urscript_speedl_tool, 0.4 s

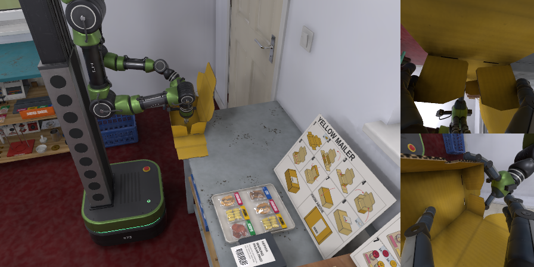R -102 900 1302, -13 53 84, -9 -85 52, 126, tips 0 -70 148, 12 74 146, -12 74 146. L -119 945 1387, 17 67 -73, 97 1 23, 126, tips 0 95 132, 12 -92 135, -12 -91 135. Base. Camera 977, -2 63 77, 100 3 0

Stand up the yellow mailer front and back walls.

speedl(in_tool([0.000, 0.000, 0.000, 0.00, 0.00, 0.00]), a=5) # right
rq_move(0) # right
set_thumb([0.000, 0.000, 0.000]) # right
set_index([0.000, 0.000, 0.000]) # right
set_middle([0.000, 0.000, 0.000]) # right
speedl(in_tool([-0.011, -0.003, -0.007, -0.02, 0.01, 0.03]), a=5) # left
rq_move(0) # left
set_thumb([0.000, 0.002, 0.000]) # left
set_index([0.000, 0.000, 0.000]) # left
set_middle([0.000, -0.003, 0.000]) # left
set_base([0.000, 0.000, 0.000])
